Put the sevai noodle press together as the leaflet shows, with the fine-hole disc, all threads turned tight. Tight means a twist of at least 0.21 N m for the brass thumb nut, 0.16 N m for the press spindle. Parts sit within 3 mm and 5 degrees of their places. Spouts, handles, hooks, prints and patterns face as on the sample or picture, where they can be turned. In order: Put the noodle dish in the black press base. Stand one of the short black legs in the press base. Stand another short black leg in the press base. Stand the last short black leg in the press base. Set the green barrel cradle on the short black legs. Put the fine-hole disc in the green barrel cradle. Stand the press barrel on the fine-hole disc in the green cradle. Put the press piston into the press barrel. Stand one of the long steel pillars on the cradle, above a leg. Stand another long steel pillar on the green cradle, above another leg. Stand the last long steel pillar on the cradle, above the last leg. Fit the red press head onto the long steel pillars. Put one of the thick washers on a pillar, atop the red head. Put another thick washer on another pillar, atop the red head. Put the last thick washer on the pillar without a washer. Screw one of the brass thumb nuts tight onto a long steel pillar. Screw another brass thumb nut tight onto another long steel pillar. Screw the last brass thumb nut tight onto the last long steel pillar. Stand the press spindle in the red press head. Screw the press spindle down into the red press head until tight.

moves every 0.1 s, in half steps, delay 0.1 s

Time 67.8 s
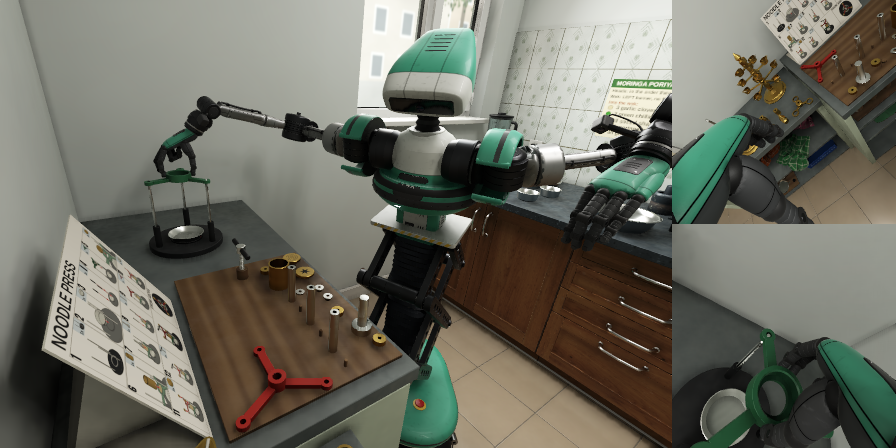C523 R378573503499600500406499466067t514506625i524588625m506588625r490543556l478542551e463543567 L611556375501600500590499543096t515512623i521394624m504394625r487393622l472396602e682531447

R500534500
R502558499
R502570499
R502580499
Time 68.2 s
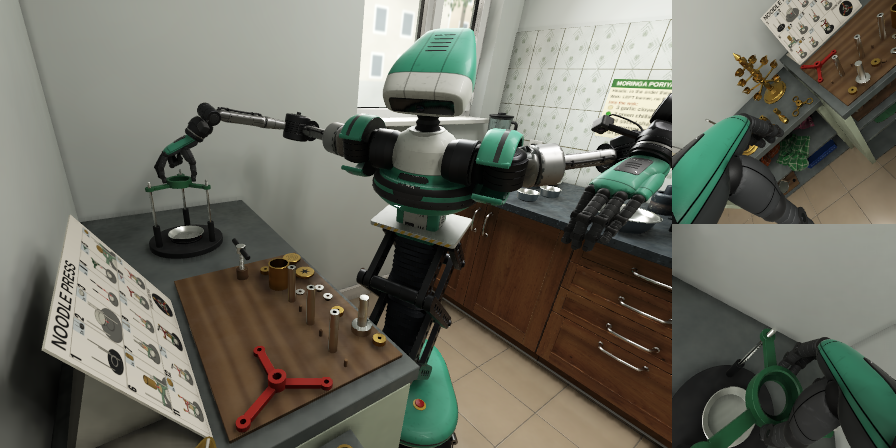C523 R378582503499600500406499466067t514506625i524588625m506588625r490543556l478542551e464542568 L612556375501600500590499543096t515512623i521394624m504394625r487393622l472396602e682531447

R502580499
R502580499
R502576499500500500500
R502560499
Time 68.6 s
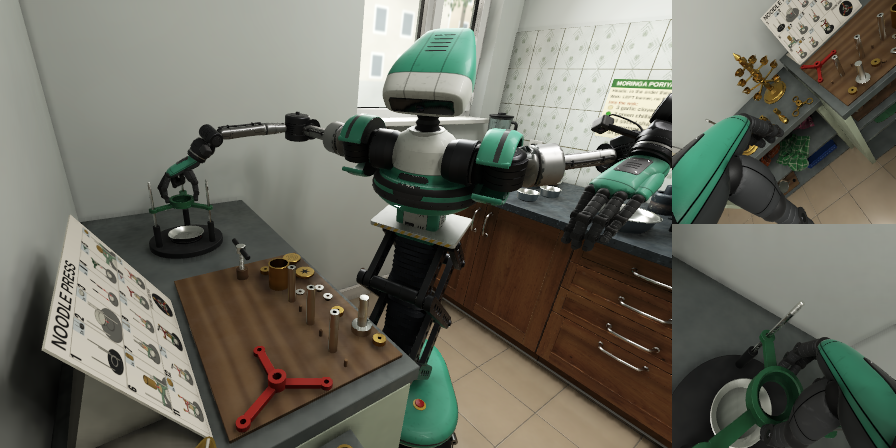C523 R378599504499600500406499466067t514506625i524588626m506588625r490543556l478542551e464542568 L612556375501600500590499543096t515512623i521394624m504394625r487393622l472396602e682531447

R500542500t502518499i500491500m499491500
R500522500t501506500i500497500m500497500
R502510499t500499500i500501500m500501500
Rt500499500i500501500
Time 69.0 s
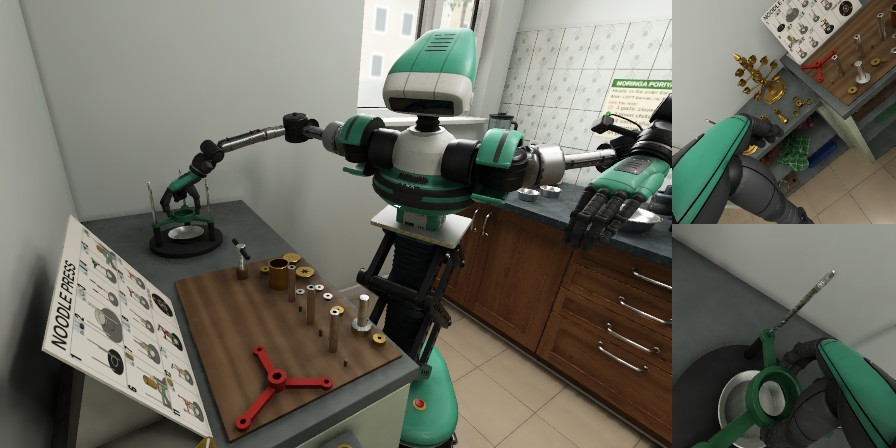C523 R378607504499600500406499466068t514505624i524588626m506588626r490543556l478542551e464543567 L612556375501600500590499543096t515512623i521394624m504394625r487393622l472396602e682531447

Rt500499500i500502500m500502499
Rt500498500i500502500m500502500
Rt500494500i500505500m500506500r500499501l500499501
Rt501494500i500506500m500506500r501497503
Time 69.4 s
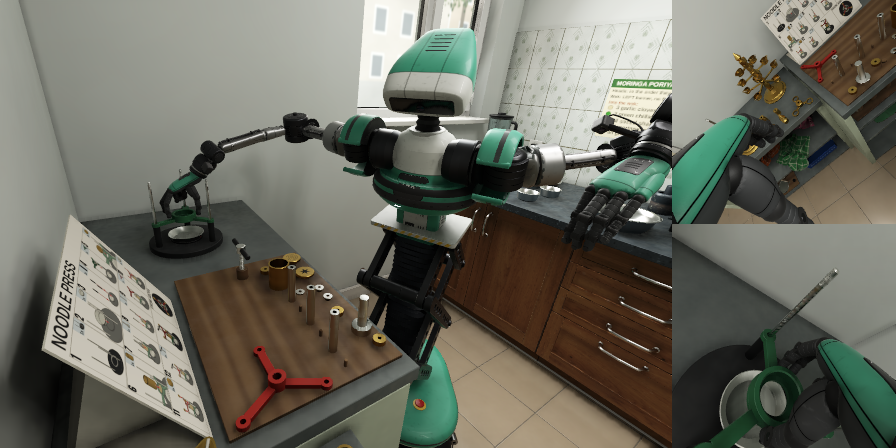C523 R378607503499600500406499466076t514502624i524592626m506592625r490542556l478541551e464543567 L612556375501600500590499543096t515512623i521394624m504394625r487393622l472396602e682531447

Rr500498506l500499504
R499500503
Rr500500503l501499506
Rr500500502l501499504
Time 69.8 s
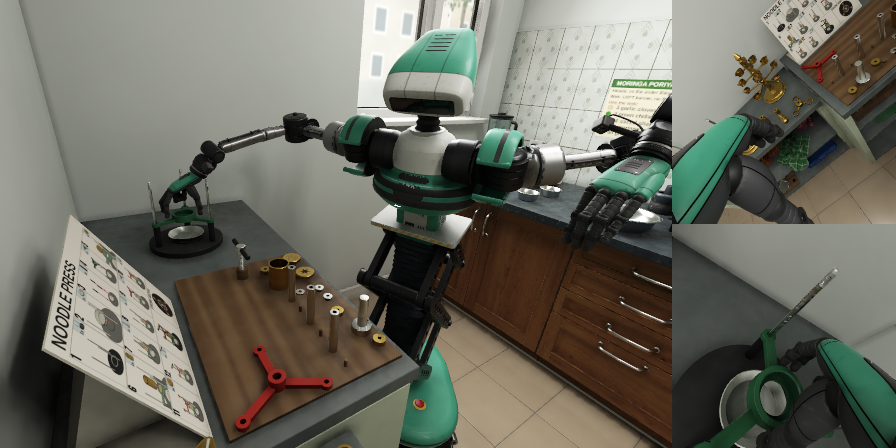C523 R378607504499600500406499466084t515497624i524596626m506596625r490540562l478540556e464543567 L612556375501600500590499543096t515512623i521394624m504394625r487393622l472396602e682531447

Rr500500502l500500503
Rr500500502l500500502
Rr500500502
Rr500500502
R500488500t500505500i500496500m500494501
R500468500l501500500
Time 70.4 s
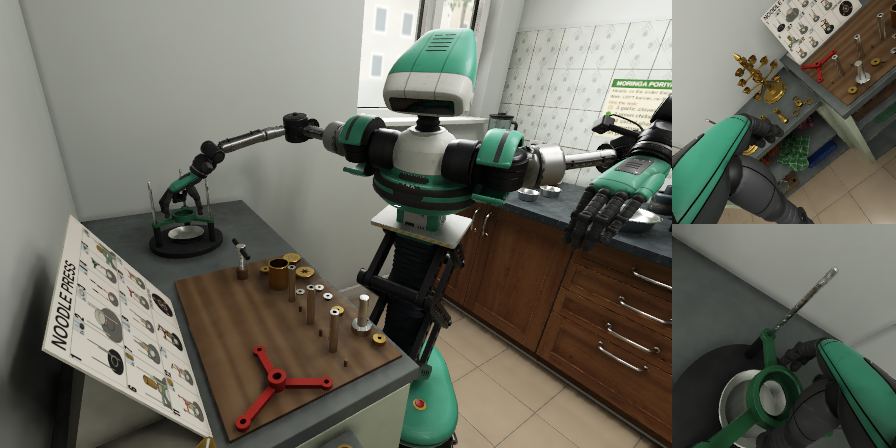C523 R378607504499600500406499466084t515497624i524596626m506596625r490540566l478539559e464543567 L612556375501600500590499543096t515512623i521394624m504394625r487393622l472396602e682531447

R500436500t500505500i500496500m500495500
R501408502t500501500i499500500m500500499
R501388502t500506500i499497500m500497499r500500499
R500382500t500502500i500498500m500499500r500500501e497506497
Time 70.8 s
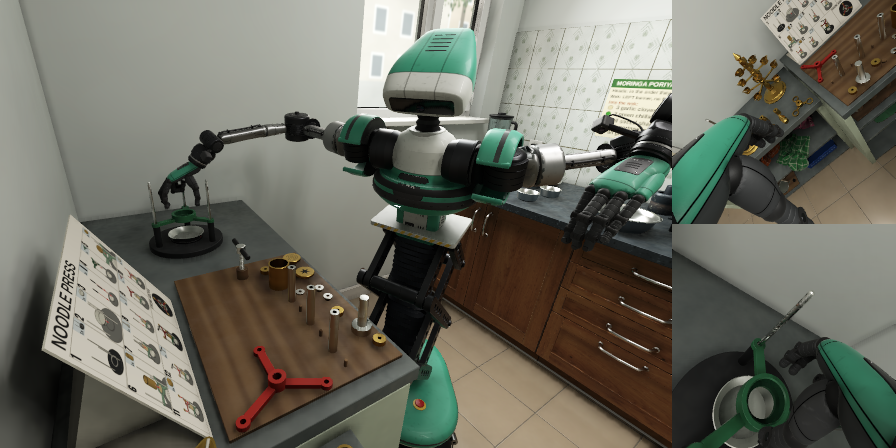C523 R378593504498600500406499466074t515503624i523592626m506591625r490540566l479539559e465542569 L612556375501600500590499543096t515512623i521394624m504394625r487393622l472396602e682531447

R502382499t500504500m500498500r500501500
R502382499500498500500t500499500i500499500m500500501r500500501
R508392499502492499500i500499500
R519406494502484499500t500498500
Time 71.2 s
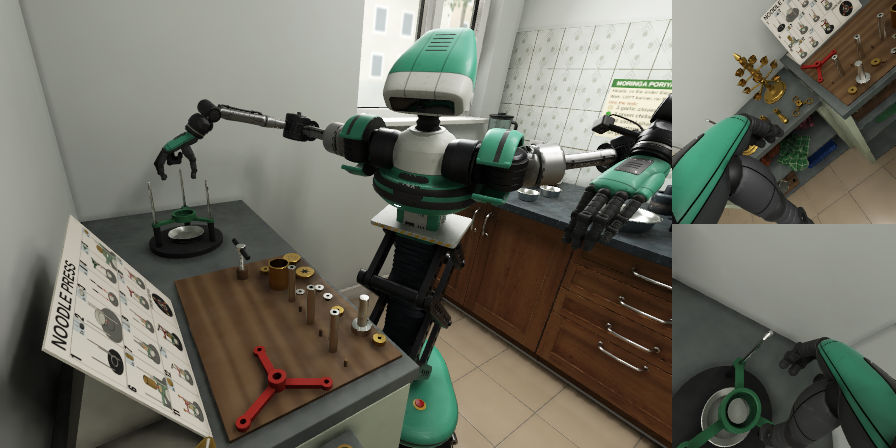C523 R378570504499600500406499465069t515506625i524590626m506589625r490540566l479539559e463542566 L612556375501600500590499543096t515512623i521394624m504394625r487393622l472396602e682531448

R533438490500476500500
R545472489500468500500
R554502488500462500500
R555522485499460498500
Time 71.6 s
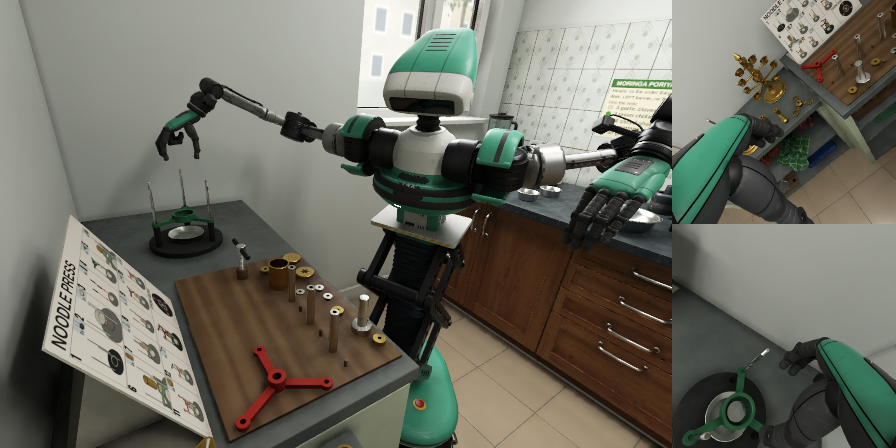C523 R384559502499600500412499452070t515505625i524589626m506589626r490540566l479539559e463542567 L612556375501600500590499543096t515512623i521394624m504394625r487393622l472396602e682531447

R555536485499460498500
R553540486499460498500
R553542486500460500500
R553540486500460500500
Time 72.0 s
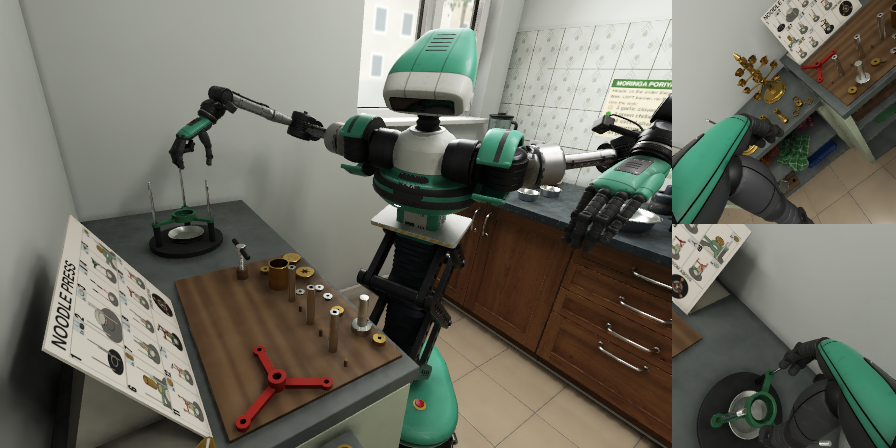C523 R396566498499600499431499427070t515504625i524589626m506589626r490540566l479539559e470542574 L612556375501600500590499543096t515512623i521394624m504394625r487393622l472396602e682531447

R555542485500460500500e518510516
R555540485499460498500
R555542485499462498500
R554540483499462498500
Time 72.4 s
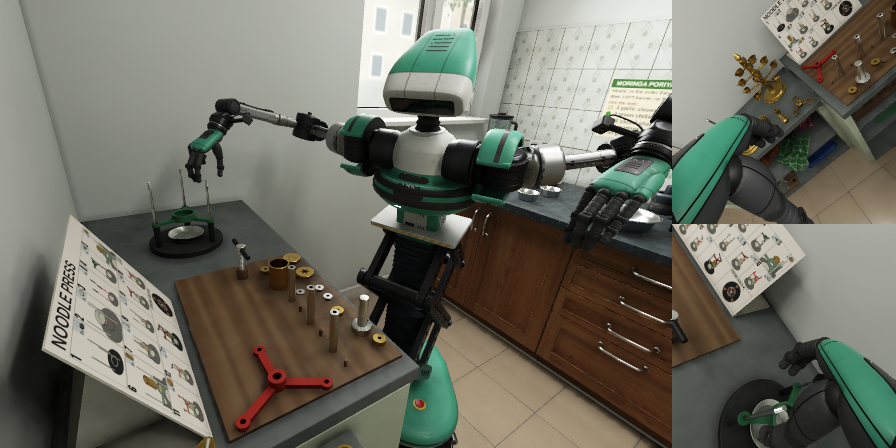C523 R407574495499600499454499411070t515504625i524589626m506589626r490540566l479539559e473543577 L612556375501600500590499543096t515512623i521394624m504394625r487393622l472396602e682531447

R555540485500460500500
R555540485500460500500
R553540486500460500500
R553540486499460498500
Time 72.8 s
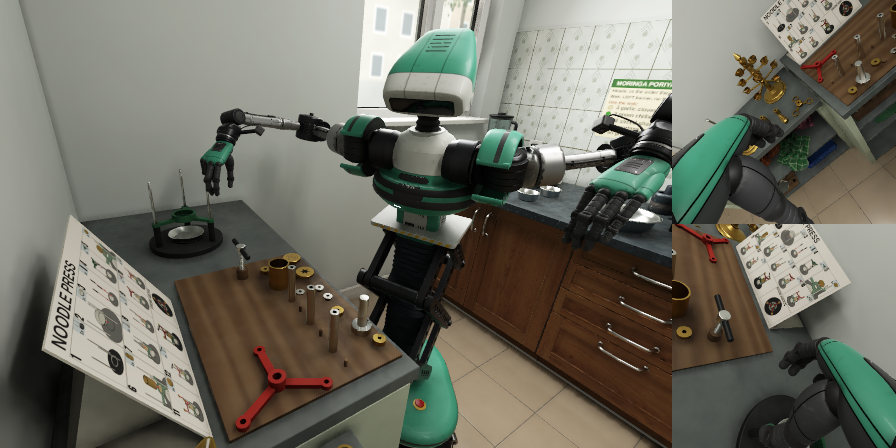C523 R416582492499600499476499403070t515504625i524589626m506589626r490540566l479539559e475544578 L612556375501600500590499543096t515512623i521394624m504394625r487393622l472396602e682531447

R553540486499460498500
R555542485500460500500
R554542483500460500500
R555540485500460500500
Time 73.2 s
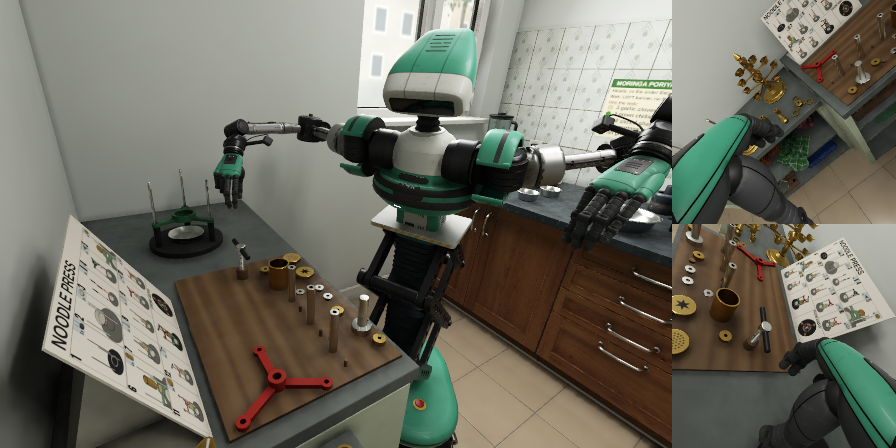C523 R428591489500600499507499400070t515504625i524589626m506589626r490540566l479539559e475545578 L612556375501600500590499543096t515512623i521394624m504394625r487393622l472396602e682531447

R555540485499460498500
R555540485500460500500
R554540483500462500500
R553540486502462499500
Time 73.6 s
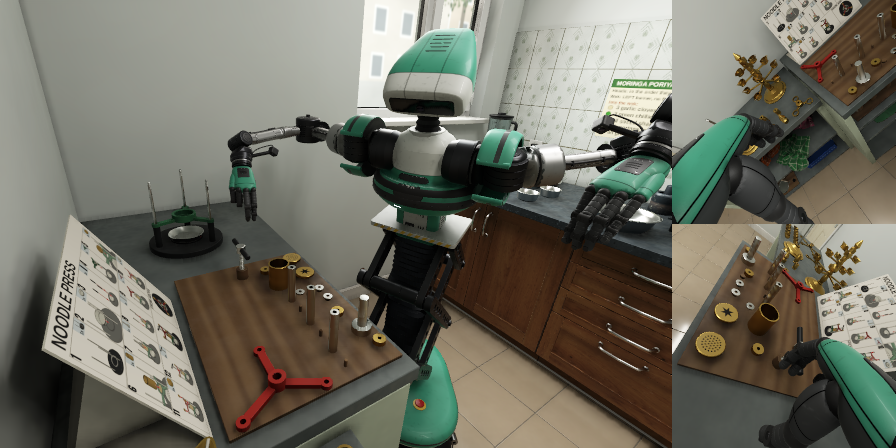C523 R438598486500600499531499405070t515504625i524589626m506589626r490540566l479539559e473545577 L612556375501600500590499543096t515512623i521394624m504394625r487393622l472396602e682531447

R553540486502460499500e479510483
R555540485500460500500
R555540485500460500500
R555542485499460498500
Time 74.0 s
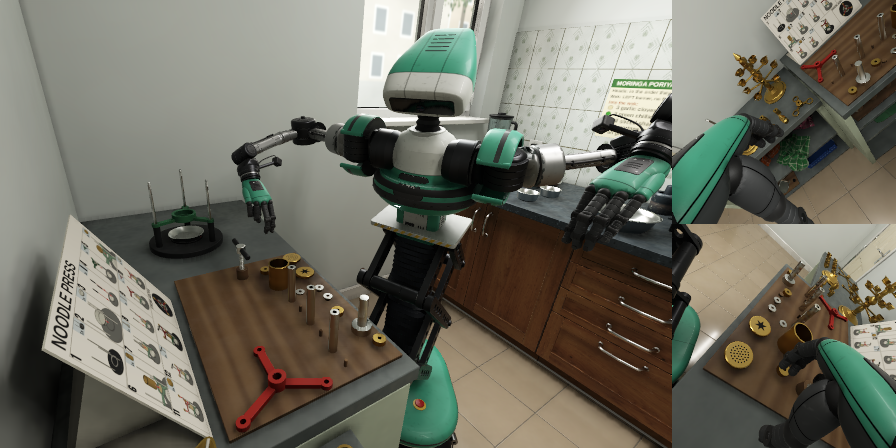C523 R450607482500600499558499419070t515504625i524589626m506589626r490540566l479539559e468547573 L612556375501600500590499543096t515512623i521394624m504394625r487393622l472396602e682531447

R554540483499460498500
R552540484500460500500
R553540486500462500500
R553540486500462500500
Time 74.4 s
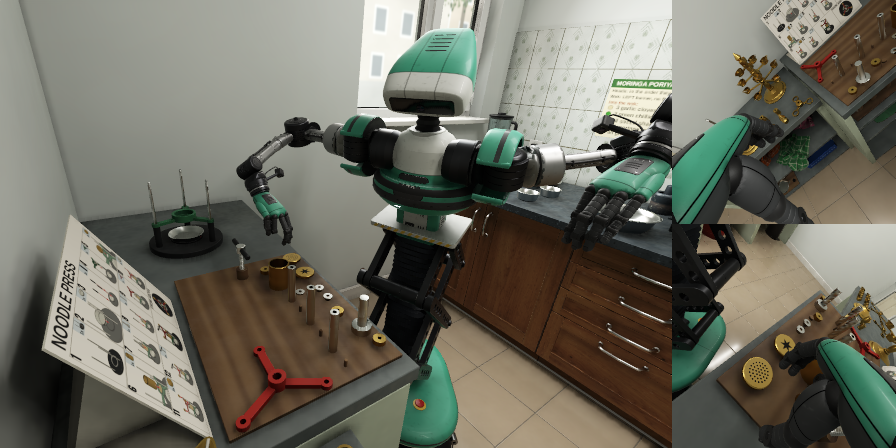C523 R461616479501600500579499438070t515504625i524589626m506589626r490540566l479539559e463547567 L612556375501600500590499543096t515512623i521394624m504394625r487393622l472396602e682531447

R547534488500466500500
R535524491500474500500
R522514495500484500500
R510508498
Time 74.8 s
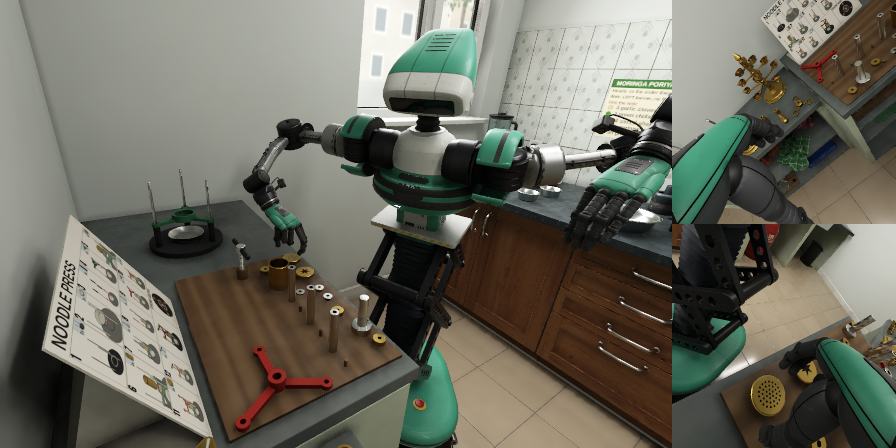C523 R469622477501600500590499456070t515504625i524589626m506589626r490540566l479539559e458549561 L612556375501600500590499543096t515512623i521394624m504394625r487393622l472396602e682531447

hold
hold
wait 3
R499498498
hold
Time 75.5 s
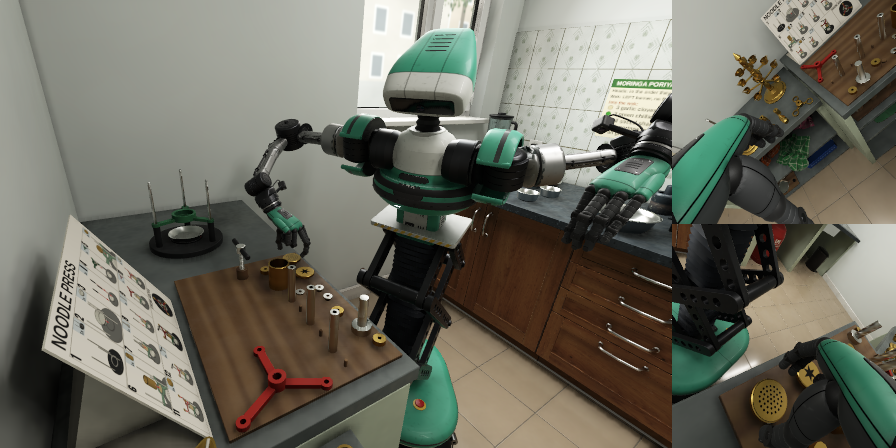C523 R470623476501600500591499458070t515504625i524589626m506589626r490540566l479539559e458549561 L612556375501600500590499543096t515512623i521394624m504394625r487393622l472396602e682531447

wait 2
R499514498
R499528498t500502500i500498500m500497500
R499536498t500508500i500492500m500492500
R500532500t500511500i500489500m500488500
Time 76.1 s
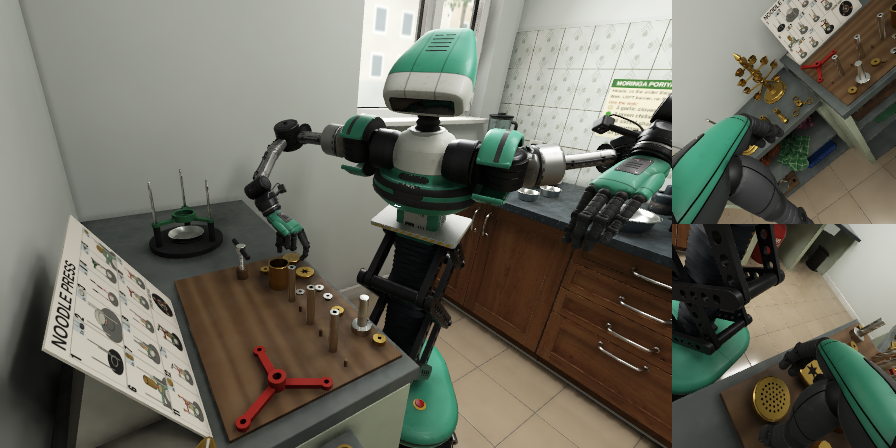C523 R470627476501600500591499458064t515507625i524586626m506586626r490540566l479539559e457549559 L612556375501600500590499543096t515512623i521394624m504394625r487393622l472396602e682531447

R500520500t500511500i500489500m500489500
Rt500503500i500495500m500494500
Ri500499500m500499499r500500499
Rt500508499i499497499m500496498r500500498l500500499
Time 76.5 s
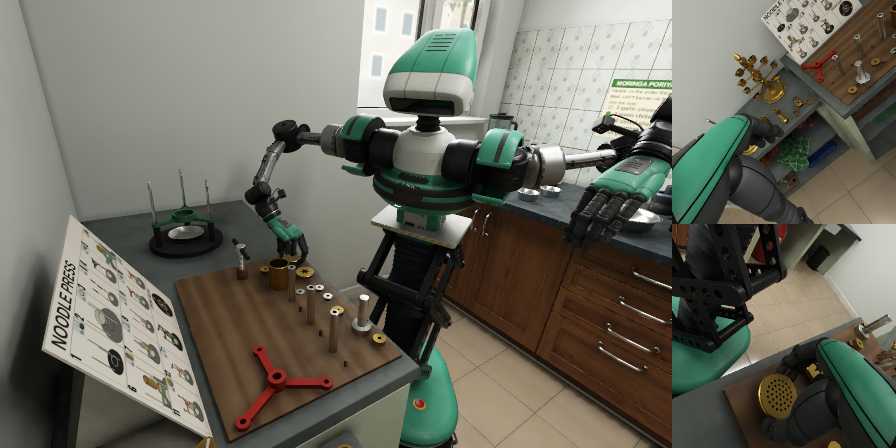C523 R470629476501600500591499458052t515512625i524579626m506579626r490540566l479539559e457550558 L612556375501600500590499543096t515512623i521394624m504394625r487393622l472396602e682531447

Rt501515498i499494499m500493498r500500497l500500497
Rt501516498i499493499r500500497
Rt501517498i500491499m500491498r500500497l501500497
R500496500m500490498r500500497
R500488500i499491499r500500497l501501498
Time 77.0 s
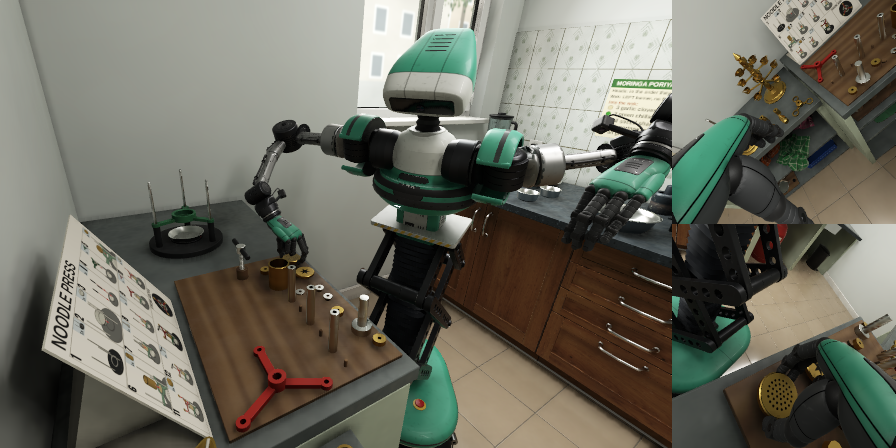C523 R469630476501600500591499458050t515514624i524579625m506578625r490540563l479539556e457550558 L612556375501600500590499543096t515512623i521394624m504394625r487393622l472396602e682531447

R500470500m500491498r500500497l500500498
R500446500
R486424504500506500500i499492499r500501497l500500498
R465410511500516500500
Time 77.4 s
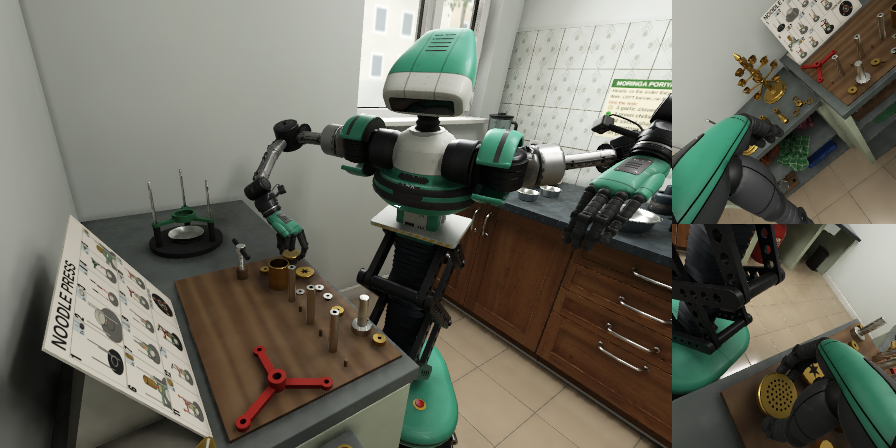C523 R469624476501600500591499458050t515514625i524578625m506578625r490540559l479540554e458549560 L612556375501600500590499543096t515512623i521394624m504394625r487393622l472396602e682531447

R440408517500526500500
R424412522500532500500r500501499l500501499e527502536
R414418524500536500500e526502530
R411422525500538500500e518502521
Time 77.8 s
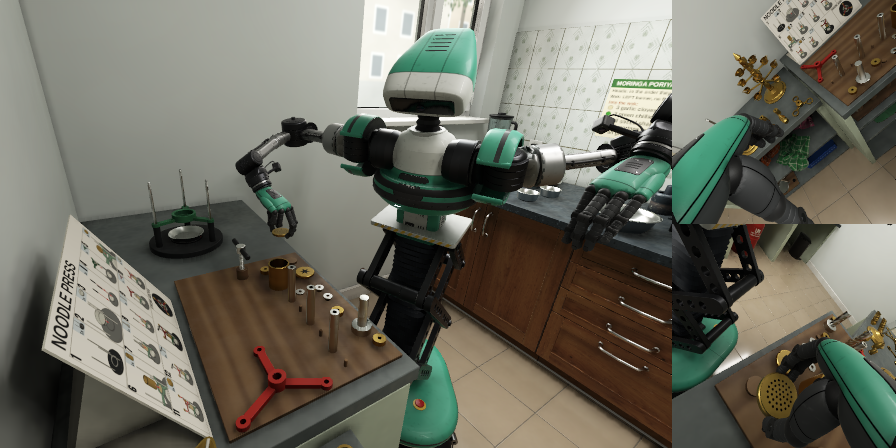C523 R457604479501600499581499442050t515514625i524578625m506578625r490541557l479541552e464548568 L612556375501600500590499543096t515512623i521394624m504394625r487393622l472396602e682531447

R409424526502540499500r499501499l500501499
R408424524500540500500
R409428526502540499500
R408426524501540502500
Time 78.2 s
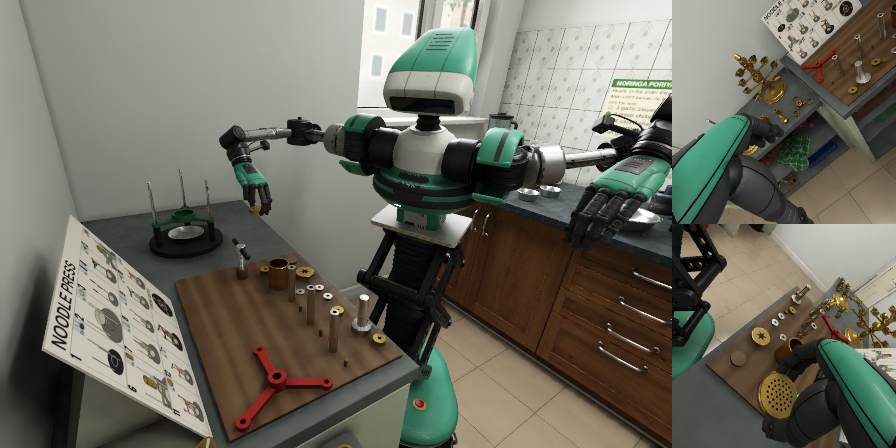C523 R439589485501600499562498422050t515514625i524578625m506578625r490542556l478542551e466547570 L612556375501600500590499543096t515512623i521394624m504394625r487393622l472396602e682531448

R408424524501540502500
R408424524501540502500
R409426526502540499500
R409426526501540502500
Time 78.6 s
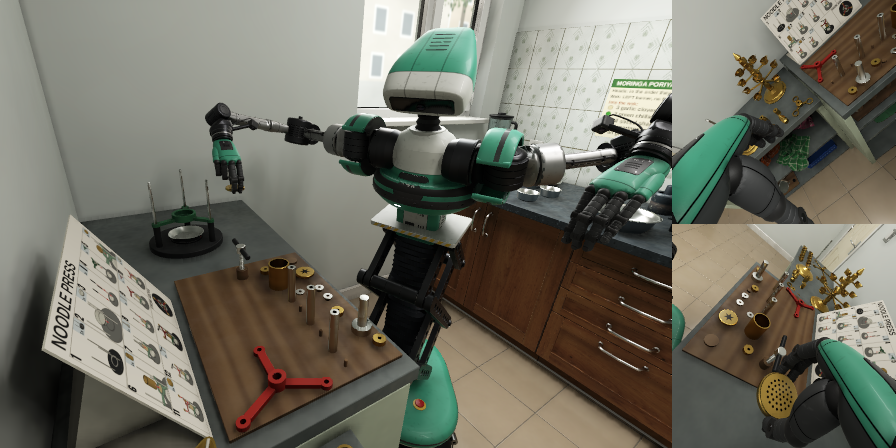C523 R421574490501600499538499408050t515514625i524578625m506578625r490542556l478542551e464546568 L612556375501600500590499543096t515512623i521394624m504394625r487393622l472396602e682531448

R408426524501540502500
R406424525501540502500
R406426525503540501500
R406428525501540502500
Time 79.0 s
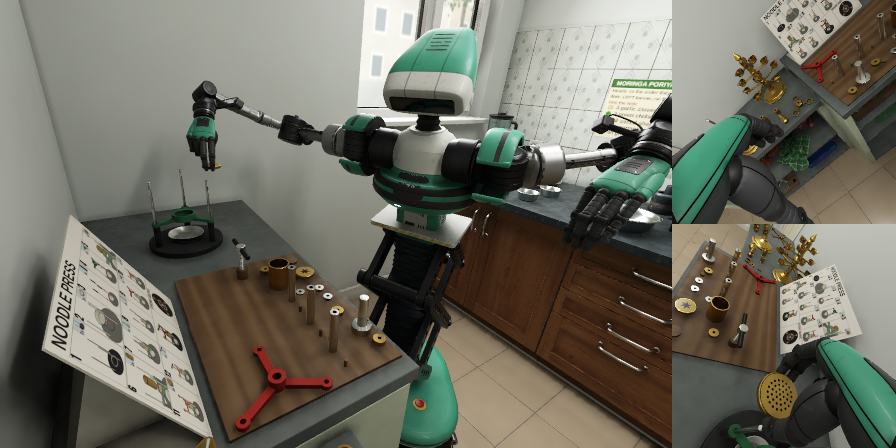C523 R402560496501600499511499401050t515514625i524578625m506578625r490542556l478542551e458544560 L612556375501600500590499543096t515512623i521394624m504394625r487393622l472396602e682531448

R409442522501540502500
R409462522501540502500
R421498519503534501500
R439544515503526501500
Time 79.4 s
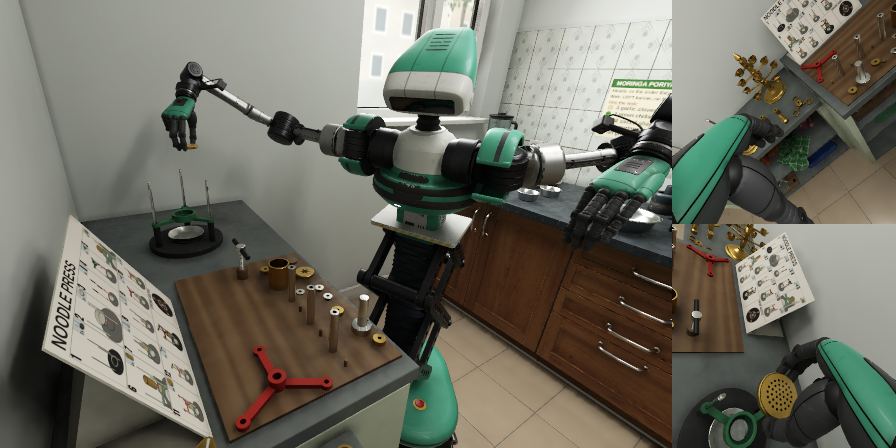C523 R387550501501600499487499401050t515514625i524578625m506578625r490542556l478542551e453542551 L612556375501600500590499543096t515512623i521394624m504394625r487393622l472396602e682531448

R463584509503516503500
R483608505502508504500
R496618502
R500622500
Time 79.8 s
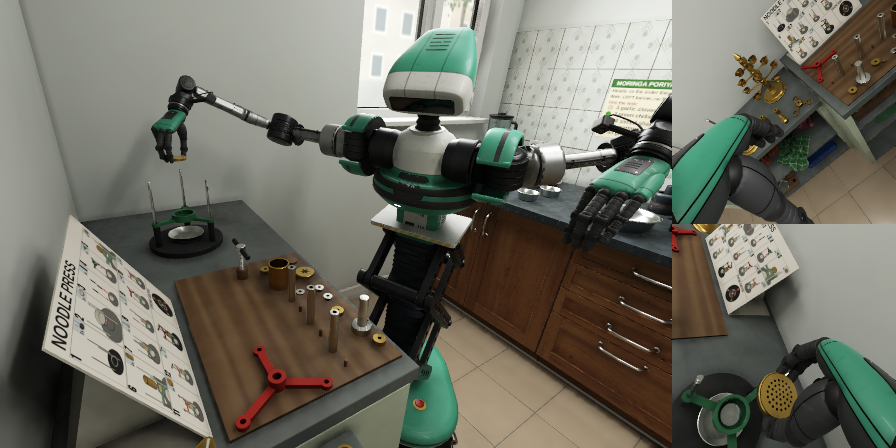C523 R378564503501600500474501403050t515514625i524578625m506578625r490542556l478542551e454544553 L612556375501600500590499543096t515512623i521394624m504394625r487393622l472396602e682531448

R502622499
R502618499
R502604499e506512508
R500580500e501512502
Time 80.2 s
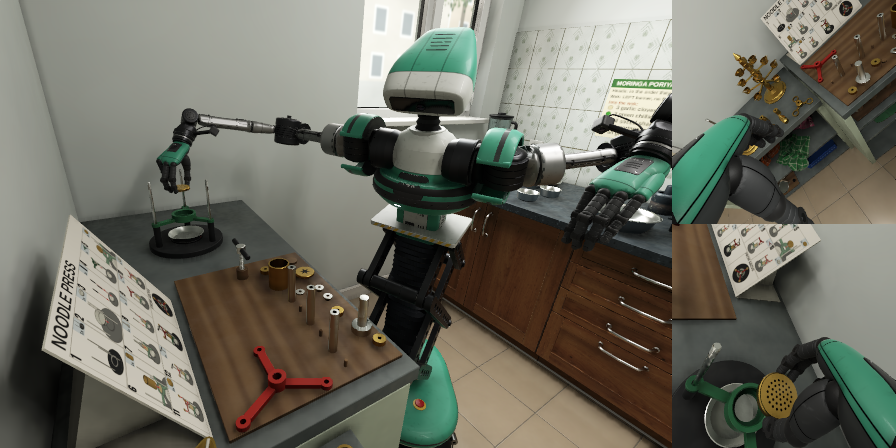C523 R378591503500600501474501403050t515514625i524578625m506578625r490542556l478542551e457546559 L612556375501600500590499543096t515512623i521394624m504394625r487393622l472396602e682531448

R500550500
R500518500
hold
hold
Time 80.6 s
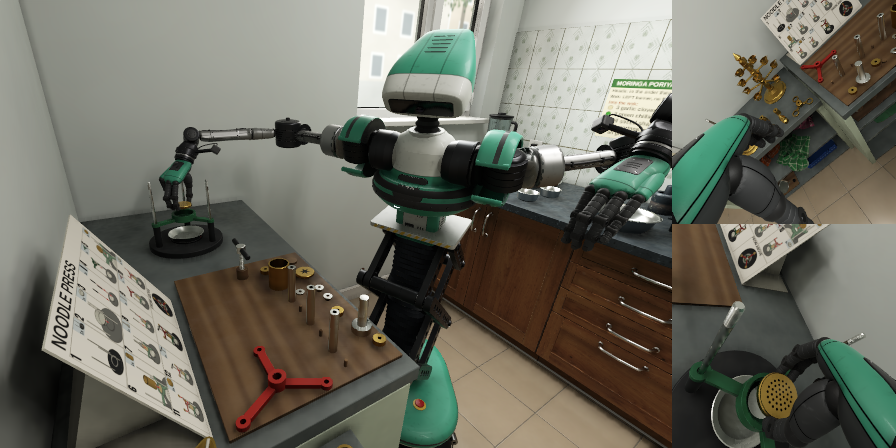C523 R377600504500600501474500403050t515514625i524578625m506578625r490542556l478542551e457547559 L612555375501600500590499543096t515512623i521394624m504394625r487393622l472396602e681532447

hold
R500506500499500498500
R500514500498500496500
R500518500498500496500
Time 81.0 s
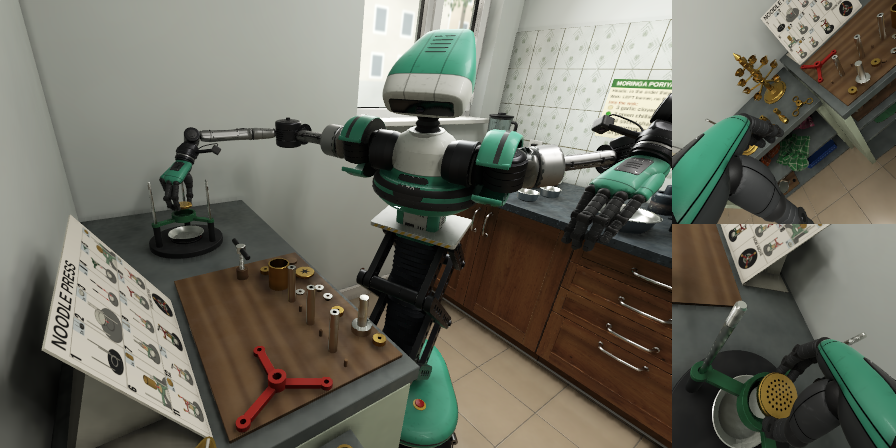C523 R378600504500600500474500403050t515514625i524578625m506578625r490542556l478542551e457547559 L612556375501600500590499543096t515512623i521394624m504394625r487393622l472396602e681532447

R499516498
R499510498
R500506500
hold
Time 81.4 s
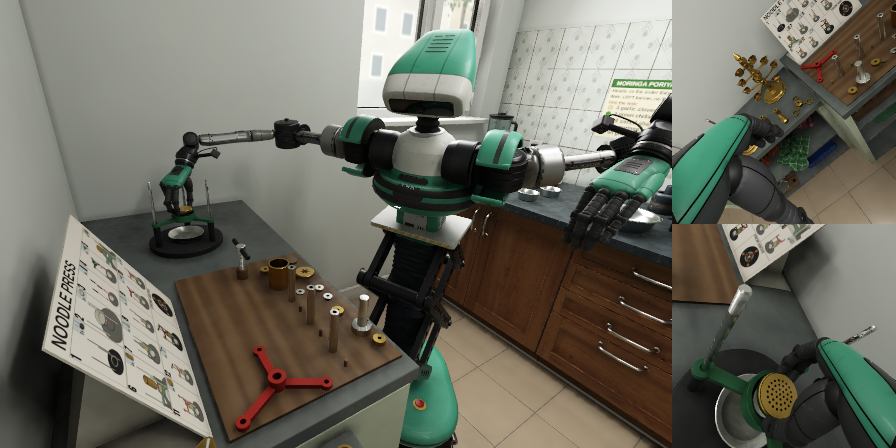C523 R378603503501600500474500403050t515514625i524578625m506578625r490542556l478542551e457548558 L612556375501600500590499543096t515512623i521394624m504394625r487393622l472396602e681532447

hold
hold
R500500500
hold
hold
R503500501
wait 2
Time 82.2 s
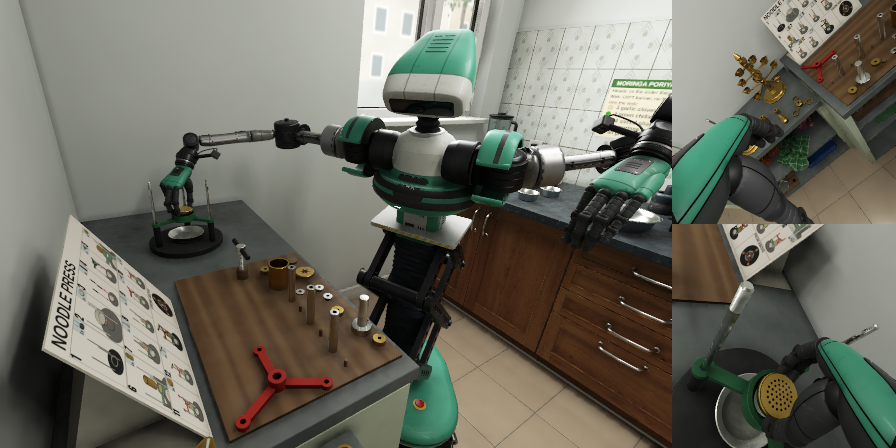C523 R378604504501600500474500403050t515514625i524578625m506578625r490542556l478542551e457548558 L612556375501600500590499543096t515512623i521394624m504394625r487393622l472396602e681532447

R500500500
hold
R500502500t500508499i500496499m500496499
R500502500500498500500t499500500i500499500m500499500
R500502500500496500500t500499500i500501500m500501500
Rt500499500i500502500m500502500
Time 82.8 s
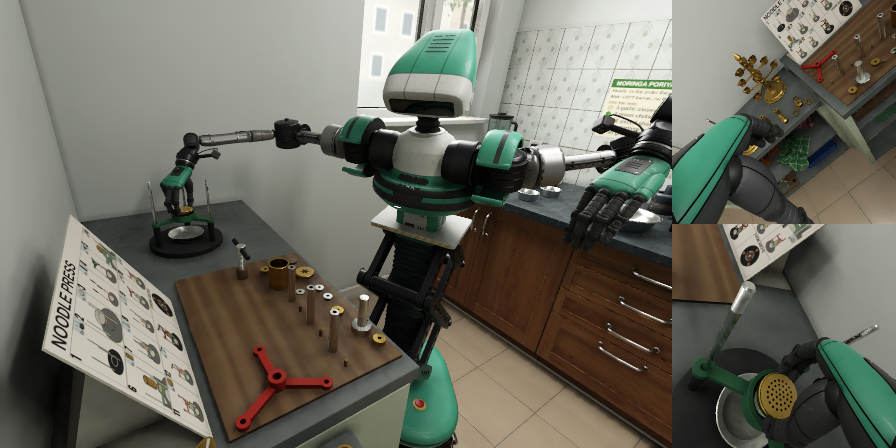C523 R378604504501600500475500403052t515512624i524579625m506578625r490542556l478542551e457548558 L612556375501600500590499543096t515512623i521394624m504394625r487393622l472396602e681532447

Rt500499500i500503500m500503500
Rt500498500i500503500m500504500
Rt500496500i500505500m500508501r500500503l500499503
Rm501508501r500499504
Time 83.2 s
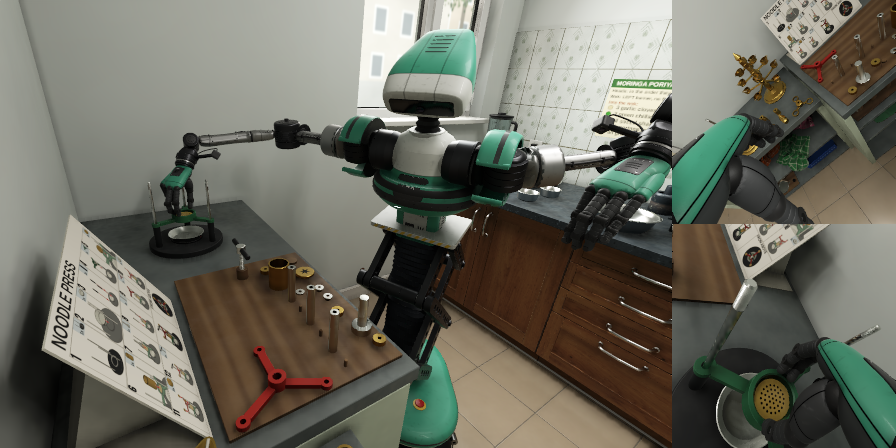C523 R378604504501600500476500403056t515510625i524582625m506580625r490542556l478542551e457548558 L612556375501600500590499543096t515512623i521394624m504394625r487393622l472396602e681532447

Rm501508501r500498507l501498506
R500496500t500498500i500502500m500503500l501499503
R500478500t500495500i500505500m500503500r500500504l500500503
R500454500r500500502l500500502
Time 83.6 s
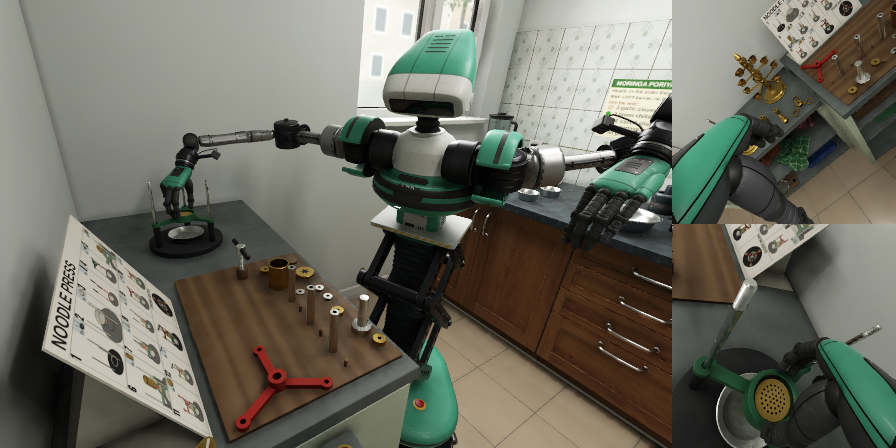C523 R378604504501600500476500403065t515507625i524586625m506588626r490540563l478540556e457548558 L612556375501600500590499543096t515512623i521394624m504394625r487393622l472396602e681532447

R500424500r500500502
R500400500
R500388500r500500501l501500501
R502386499
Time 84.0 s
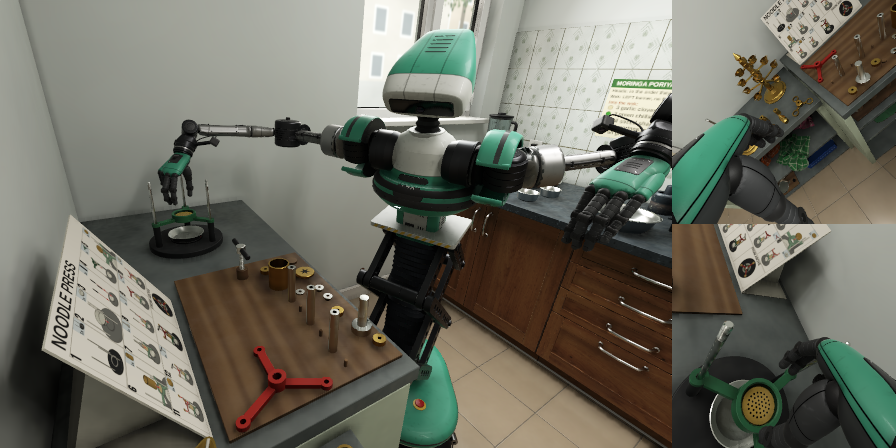C523 R378588503501600499476500403072t515503625i524590625m506590626r490540565l478540558e456546558 L612556375501600500590499543096t515512623i521394624m504394625r487393622l472396602e681532447

R514388492502498499500
R529398481502496499500l500499501
R554428464500490500500
R575460451500488500500
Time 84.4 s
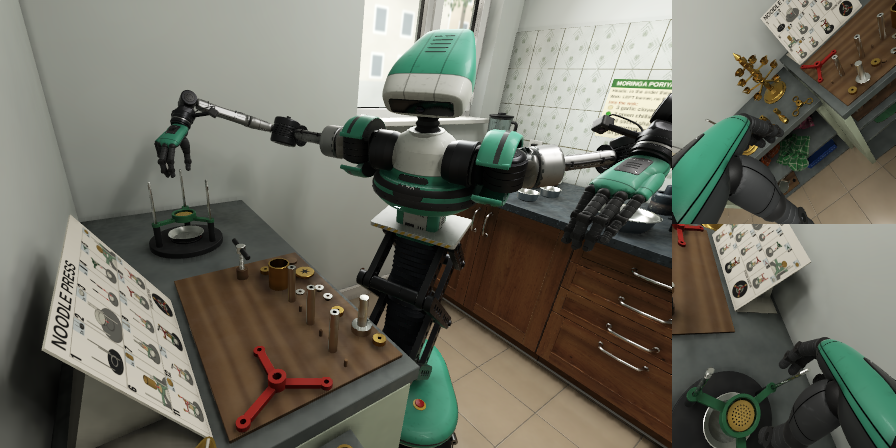C523 R381567501502600500477500403072t515503625i524590625m506590626r490540566l479539559e455545556 L612556375501600500590499543096t515512623i521394624m504394625r487393622l472396602e681532447

R588494442500486500500
R593516438500484500500
R592532436499484498500
R592538436499484498500
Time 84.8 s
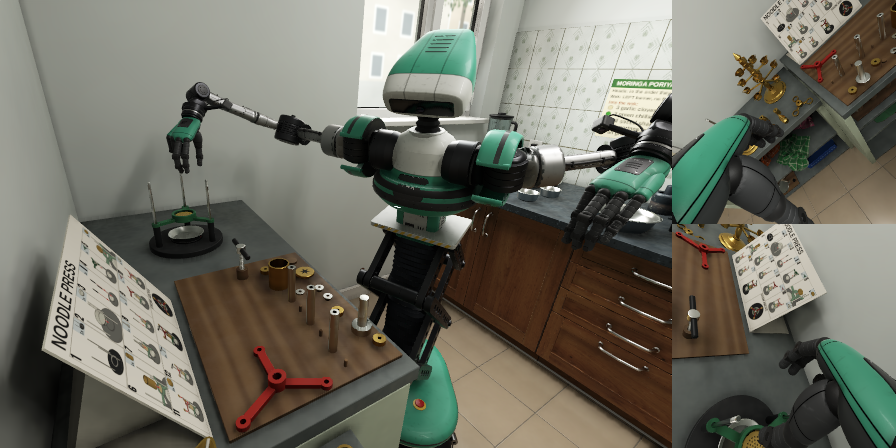C523 R396565490501600500486500401072t515503625i524590625m506590626r490540566l478539560e459544561 L612556375501600500590499543096t515512623i521394624m504394625r487393622l472396602e681532447

R591542439499486498500e509506516
R591540439500484500500
R591538439498484501500
R591538439499484498500
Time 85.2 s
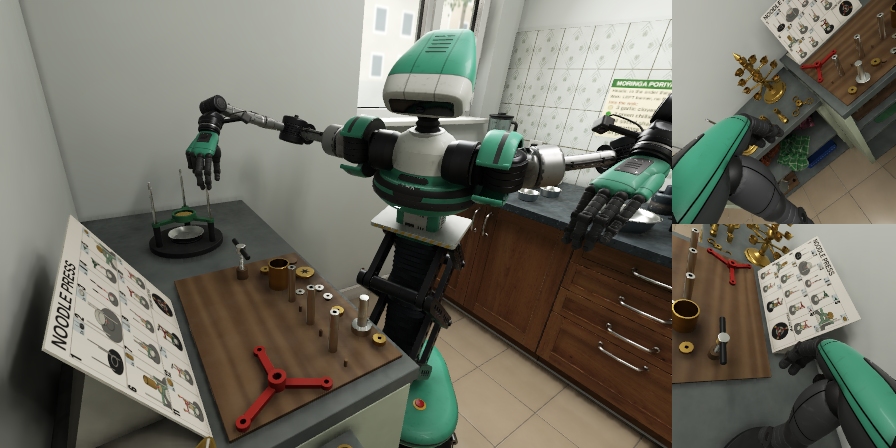C523 R416573476501600501498501400072t515503625i524590625m506590626r490540566l478539560e461545565 L612556375501600500590499543096t515512623i521394624m504394625r487393622l472396602e681532447

R591538439499486498500
R591538439500486500500
R591538439498486501500
R591538439500484500500
